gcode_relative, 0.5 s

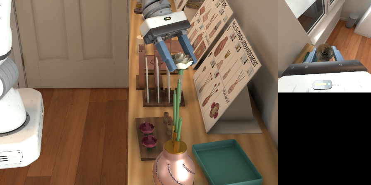R 555 -283 1174, 31 -66 -69, -90 -43 0, 52. Base. Camera 327 -1159 1613, 12 86 -50, 99 -14 0

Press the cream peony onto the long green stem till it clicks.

G91 G1 X-0.8 Y0.8 Z-5.2 A0.0 B0.0 C0.0 S40.8
